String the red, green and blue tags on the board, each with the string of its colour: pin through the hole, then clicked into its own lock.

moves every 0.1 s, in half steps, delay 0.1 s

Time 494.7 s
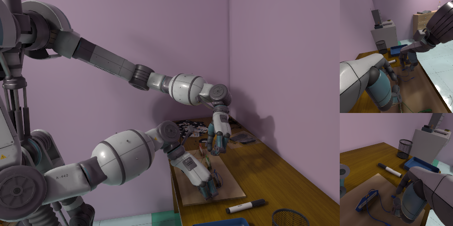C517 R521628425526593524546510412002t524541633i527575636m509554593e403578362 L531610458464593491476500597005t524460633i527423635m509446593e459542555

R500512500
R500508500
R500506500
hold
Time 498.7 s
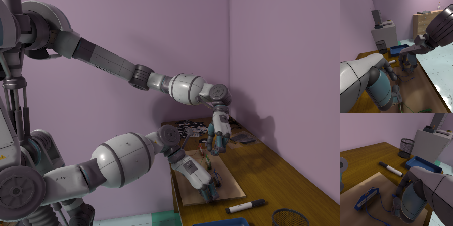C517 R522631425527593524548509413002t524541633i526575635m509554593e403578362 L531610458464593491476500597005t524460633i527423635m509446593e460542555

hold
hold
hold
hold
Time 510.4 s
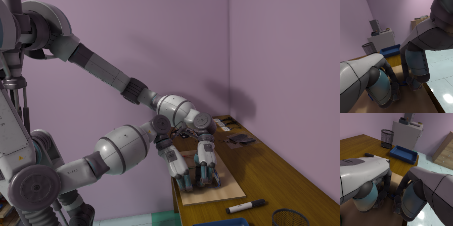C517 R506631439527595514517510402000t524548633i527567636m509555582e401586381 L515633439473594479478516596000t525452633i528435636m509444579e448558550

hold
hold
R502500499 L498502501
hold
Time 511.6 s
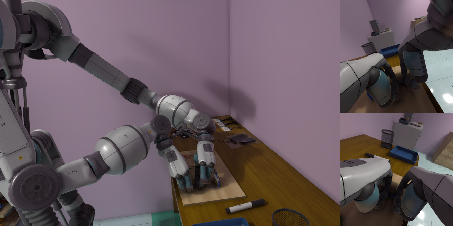C517 R506631439527595515517510402000t524548633i527567636m509556580e401586381 L515633439473594479478516596000t525452633i528435636m509444579e448558550

L497500499t503480488i504519486
Lt504479487i504520485m500499500
L497502499i505521485m500500499
hold
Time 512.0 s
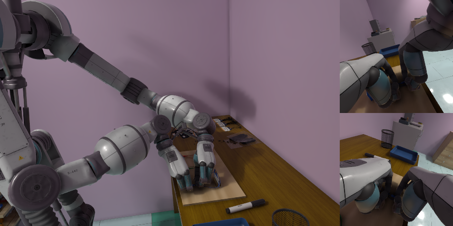C517 R506631439527595515517510402000t523548633i527567636m509556579e401586381 L515633439473594479478516596000t525452633i528435636m509444580e448558550

Lm500500499
Lt504478487
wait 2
R503500501t502511494i502490494 L497502499
R504500500500502500500t503513493i503488493
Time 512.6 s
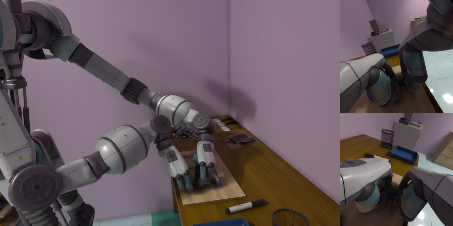C517 R506631439527595514517510402000t523548633i527567636m509556579e401586381 L515633439473594479478516596000t524452633i528435636m509444579e448558550

R505500502502504499500
R506500503502504499500
R506500503500504500500
hold
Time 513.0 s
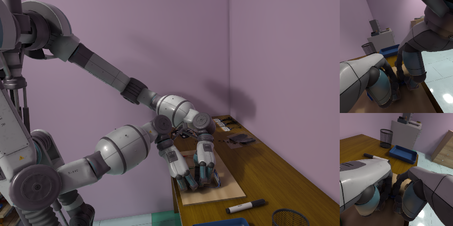C517 R507631438527595514514511402000t523549633i535567636m509556579e401586382 L515633439473594479478516596000t524451633i528435636m509444579e448558550

R505500504t505511495i495487491
hold
Rt503508497i496490494
Ri500489494
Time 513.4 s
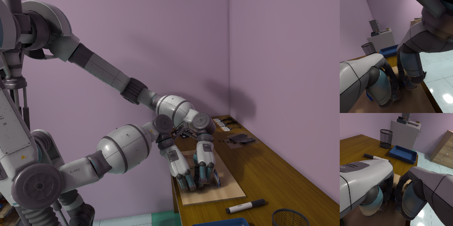C517 R507631439528595514513511401000t522553631i530565635m509556579e402586383 L514633439473594479478516596000t524451633i528435636m509444579e448558550

Rt504509496
hold
Rt504508496i502490494 Lt503481489i504519486
Rt504502499i501497497m500499504 L502502499t502484491i503516489
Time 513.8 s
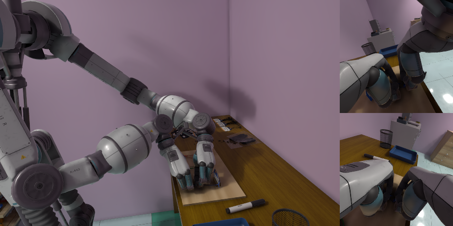C517 R507631439527595514513511401000t521552631i528565635m509556579e402586383 L514633439473594479478516596000t524451633i528435636m509444579e448558550

Rt503493501i499506499m500500507 L504502500t502486493i503514491
Rt503489502i499511500m500497510 L506500499t501488494i502513492
R500498500m500499509 L507500501t501489494i502512492
R500494500t500492502i499506501m499500507 L507502501t501490495i502511493
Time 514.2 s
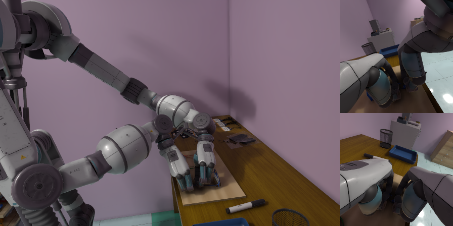C517 R507631439527595514513511401000t524546632i527572635m509553588e402586383 L515633439473594479478516596000t525451633i528435636m509444579e448558550

R500490500t500496501 L507502501t500494497i501507495m500500499
R498486501t500499500
R497484499500496500500 L504502500t501493496i502508495
R497490499501482497500e496492466 Lt501492496i502509495
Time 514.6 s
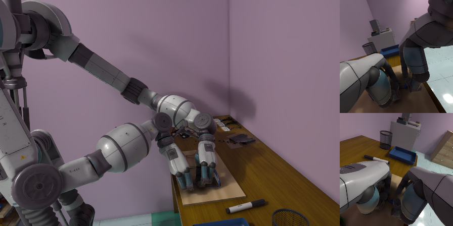C517 R507628439528595514514511402004t524540633i526576635m508554593e402586383 L516633439473594479478516596000t525451633i528435636m509444578e449558549

R498498496500470496500e491488448 Li502509494
R498500496502466495500 Li501509495
R498500496503466496500
R499500498503466496500 Li500510494
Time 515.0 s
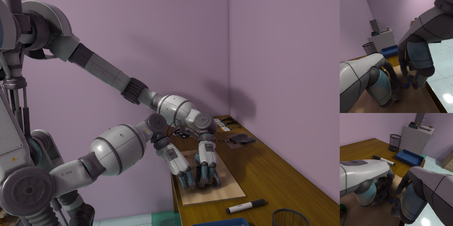C517 R506627439527594520534510406004t524541633i526576635m508554593e400584374 L516633439473594479478515596000t525451633i529435636m509444578e449558549

R499500498502464495500e489480440 Li501509494
R498500496502464495500
R498500496503466496500 Lt501493497i502508495
R498500496504466495500 Lt501492496i502509494
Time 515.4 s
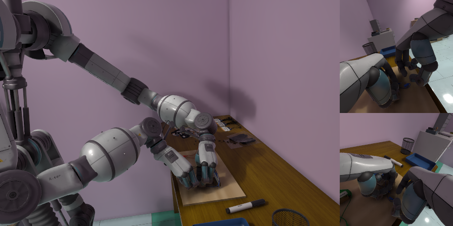C517 R506627439524594526557509418004t524541633i526576635m508554593e398580363 L516633439473594479478516596000t524452633i528435636m509444578e449558549

R499500498504468495500 Lm500500501
R499500498503474496500e494476458
R499500498501482497500
Li502509495
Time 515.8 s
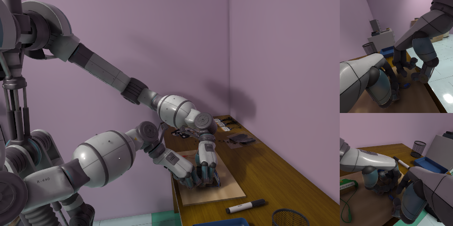C517 R506627439520593532573508432004t524541633i526576635m508554593e396576354 L516633439473594479478516596000t524452633i528435636m509444579e449558549

Lt501495498i501506496m500500499
R500500500502500499500 Li501507496
Lt501494497i501508495
Lt501493497
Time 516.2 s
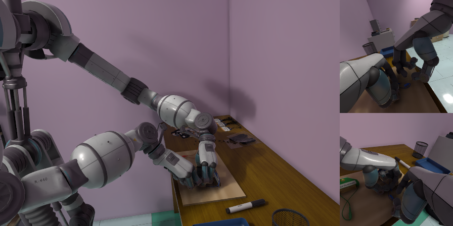C517 R505627439520592533574508433004t524541633i526576635m508554593e396575352 L516633439473594479478516596000t524452633i528435636m509444578e449558549

R501500502500502500500 Lt501492496i502510494m500500501
R501502502500508500500t500503499i500498499m500500499
R502502504499518503500t500501500i500499500m500500501
R503502505499526503500t500501500m501500500
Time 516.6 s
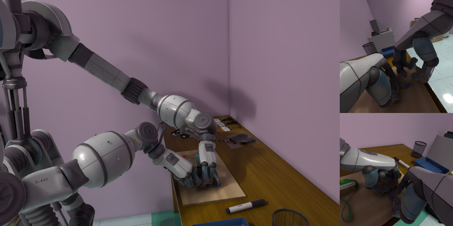C517 R506628439521592532571508430002t524542633i527575635m508554592e396575353 L516633439473594479478516596000t524452633i528435636m509444579e449558549

R504502507499532503500t501504499i501497499m500500498
R503504510498534505500t501507497i501493497m500499496e513524554
R503504510497532504500t500499500i500500501m500500501e517520552
R504506507497528504500t499497501i499502501e513516545
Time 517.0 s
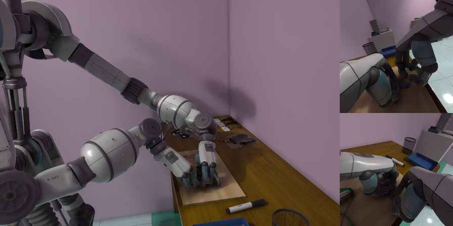C517 R506628440525593527554510416000t525547631i527571633m508554590e397580363 L516633439473594479478516596000t524452633i528435636m509444579e449558549

R502508504499520503500t499496502
R502506504498510501500
R501506502 Li502509495
Li502510494
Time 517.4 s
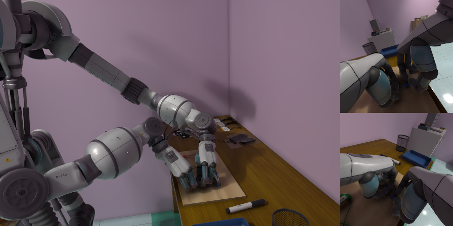C517 R507629441527593523543510410001t524543633i527574635m509554593e398583370 L516633439473594479478516596000t524452633i528435636m509444579e449558549

hold
hold
hold
R500502500
R500504500
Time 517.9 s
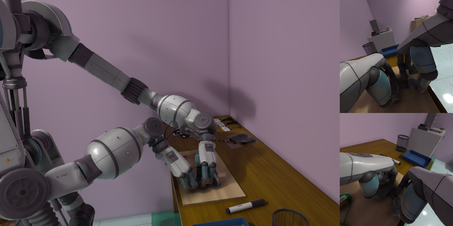C517 R507629441527593523543510410001t524543633i527574635m509554593e399583370 L516633439473594479478516596000t524452633i528435636m509444579e449558549

R500506500
R500508500500502500500
R500508500
R500508500
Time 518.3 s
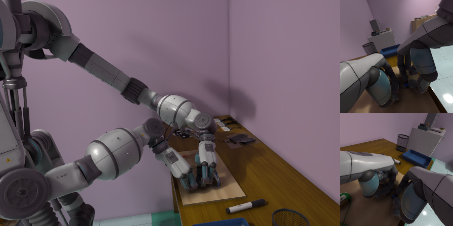C517 R507631441527593523543510410001t524543633i527574635m509554593e398583371 L516633439473594479478516596000t524452633i528435636m509444579e449558549

R502506499
R500506500
Ri500500501
hold
